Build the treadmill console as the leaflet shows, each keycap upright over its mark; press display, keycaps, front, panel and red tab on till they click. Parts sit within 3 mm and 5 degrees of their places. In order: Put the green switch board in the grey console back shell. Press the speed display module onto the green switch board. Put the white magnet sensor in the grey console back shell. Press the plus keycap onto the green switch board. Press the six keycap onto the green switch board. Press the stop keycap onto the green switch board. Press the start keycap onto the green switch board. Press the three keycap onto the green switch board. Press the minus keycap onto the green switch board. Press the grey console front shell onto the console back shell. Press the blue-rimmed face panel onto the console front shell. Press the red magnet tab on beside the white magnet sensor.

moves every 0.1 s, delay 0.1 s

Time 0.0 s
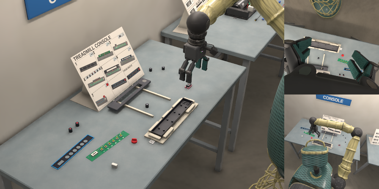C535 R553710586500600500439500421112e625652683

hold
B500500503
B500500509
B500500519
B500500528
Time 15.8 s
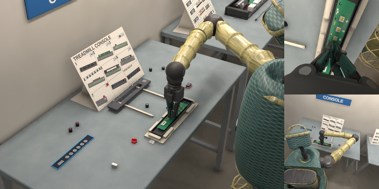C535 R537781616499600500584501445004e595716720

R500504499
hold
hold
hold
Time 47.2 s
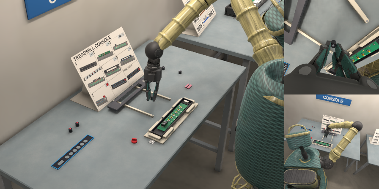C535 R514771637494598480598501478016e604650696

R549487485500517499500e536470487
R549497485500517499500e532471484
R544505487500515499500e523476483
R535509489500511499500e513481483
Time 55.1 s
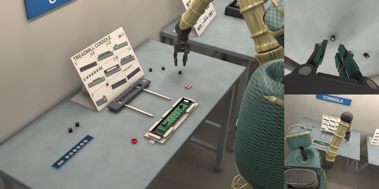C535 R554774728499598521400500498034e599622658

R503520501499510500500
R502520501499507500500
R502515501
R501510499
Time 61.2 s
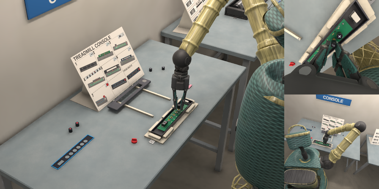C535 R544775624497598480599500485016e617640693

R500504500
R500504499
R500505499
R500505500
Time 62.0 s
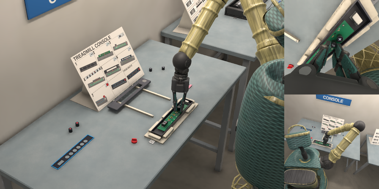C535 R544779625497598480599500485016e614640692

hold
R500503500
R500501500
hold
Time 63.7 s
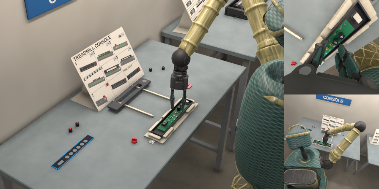C535 R542774624497598479599500484034e616640693

R458481492499503500500e481505497
R449484491498503500500e471505493
R443488489497504500500e464506489
R440492488497505501500e461509488
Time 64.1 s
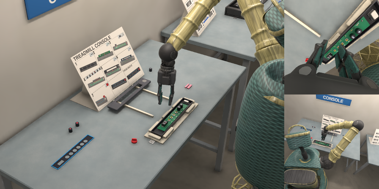C535 R525766621496597478598500481034e608641691

R438494488497505502500e460512487
R437496488497506502500e460513486
R438498488497506502500
R438499487497505502500
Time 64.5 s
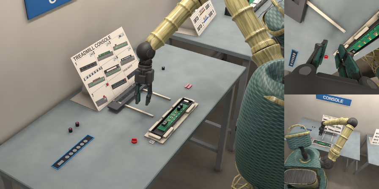C535 R494762615493596474596499472034e586647683

R437500488497505502500
R437501488497506502500
R437503488497506502500
R438504488498506502500e461526480
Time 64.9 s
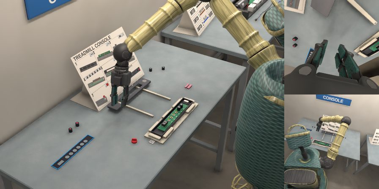C535 R470762611490595470594499466034e572654677

R439506489498505503500e463528480
R442508490498505503500
R447509491498505502500
R452510491498504502500
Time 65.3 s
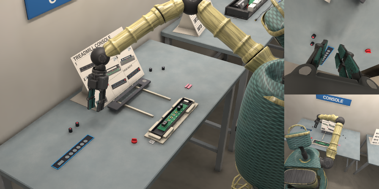C535 R444764606487594468591499459034e555665667

R460512493499503502500
R468513494
R478511496500501502500
R485510497
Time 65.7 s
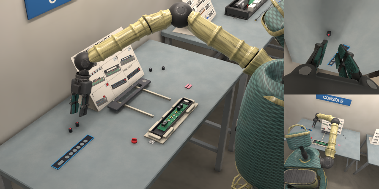C535 R426769603485593467590499456034e543677658

R492509498
R495507499
R498504500
R500502500
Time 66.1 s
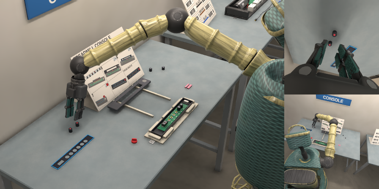C535 R421773602483593467589500455034e540681655

R501501501
hold
hold
R500500500
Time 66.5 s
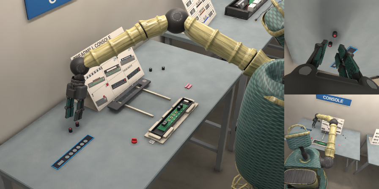C535 R422774602483593467589500455034e540681655

R500501500
R500506501504501498500
R500512502508502496500
R500516501510502494500
R500517501510502494500
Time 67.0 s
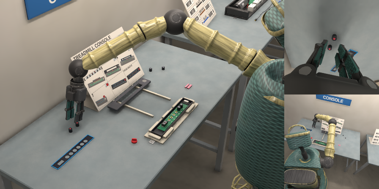C535 R421777603486596474589500454034e538681651

R500516501
R500513501503500499500
R501510501501500500500
R500507498
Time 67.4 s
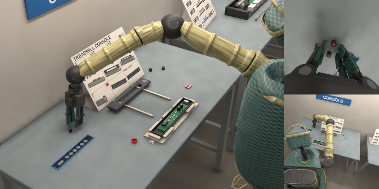C535 R421784604491598482588500452034e535683644

R500503498
hold
hold
hold
R500500501500500500465
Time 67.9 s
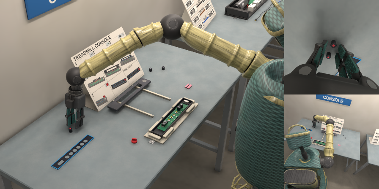C535 R421785603490598481588500452034e534684644

hold
hold
hold
hold
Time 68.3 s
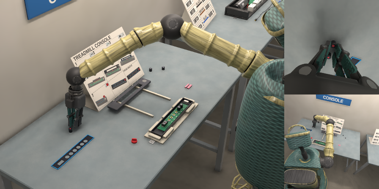C535 R421785603490598481588500452016e534684644

hold
R500497499e501500502
R501492499e502497503
R505485500e505490504
R509478502
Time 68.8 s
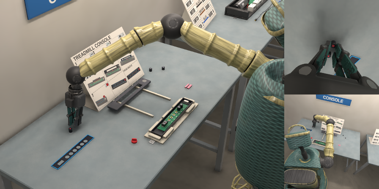C535 R422783603490598481588500452016e535683645

R518472503
R529470504500499500500
R541471504500498500500
R551474506500498499500
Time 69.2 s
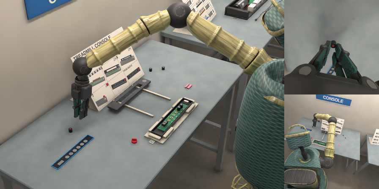C535 R432771604489598482588501453016e542672649

R560480508500498499500e540462528
R565486508500497499500e543465530
R567491509e543468527
R567494509500498498500
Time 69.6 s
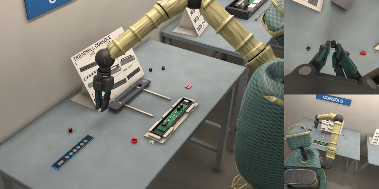C535 R458764607489598482590502456016e559654660

R568497509500497498500
R569499510500497499500
R569501510500497499500
R568502509e543484521
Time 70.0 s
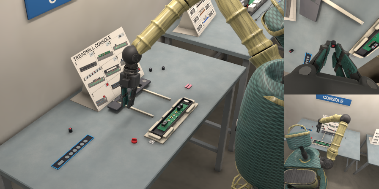C535 R487763611490598481591501459016e579642670

R567504508500498498500e542487520
R565506508500497499500
R561508507500497499500
R556509507
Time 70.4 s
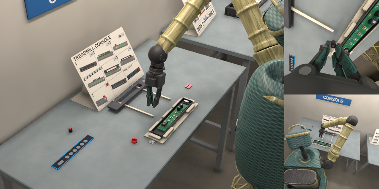C535 R516765615491598481593501462016e598634677

R547511506
R537512505500499499500
R527513503
R519512502e503501502
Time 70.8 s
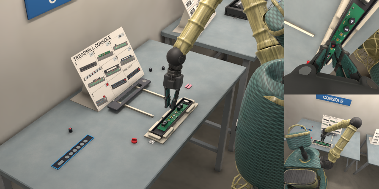C535 R535769617492598480593501464016e610631680

R511509501
R505507501
R503505500
R501503500
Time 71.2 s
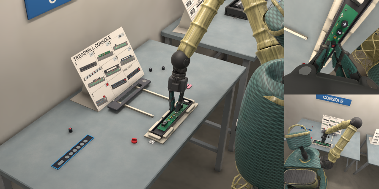C535 R539773618492598480593500464016e611631681

hold
R500500499
hold
hold
R501501502
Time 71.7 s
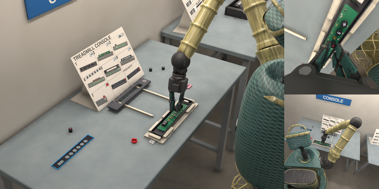C535 R540774618492598480593500464016e610631680

R502503505
R502504505
R502504503
R501504501
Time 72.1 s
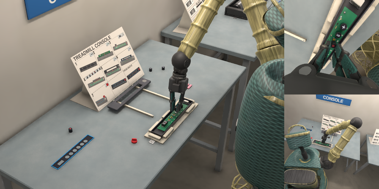C535 R540775619492598480593500464016e610631681

R501504501
R500505501
R500505500
R500505499
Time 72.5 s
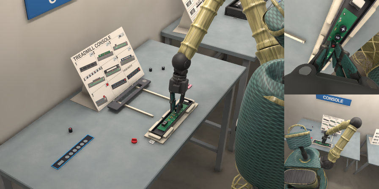C535 R541777620492598480593500464016e609632681

R500504499
R500504500
R500505500
R500505500
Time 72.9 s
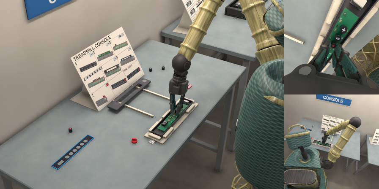C535 R541779620492598481593500464016e607632680

hold
R500502499
R500500500
hold
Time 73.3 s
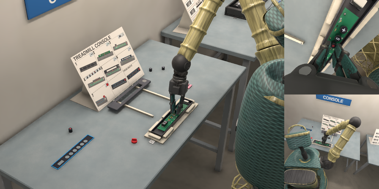C535 R541779620492598481593500464016e607632680

R499500499
R500500499
hold
R500500500500500500513
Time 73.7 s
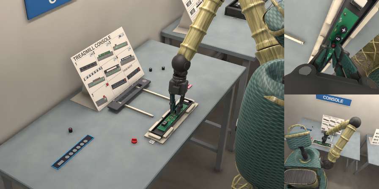C535 R541779620492598481593500464016e607632680

R500499500
hold
hold
hold
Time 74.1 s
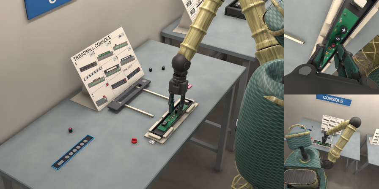C535 R541778620492598481593500464029e608632680

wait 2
R500497499500500500504
R499493499
R495488499500501500500
R488484498500502500500
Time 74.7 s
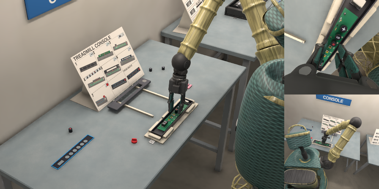C535 R540776620492598481593500464033e609632681

R478481496500506500500
R468480493500511500500
R459482491501517500500e482490476
R451485490501523500500e475488467
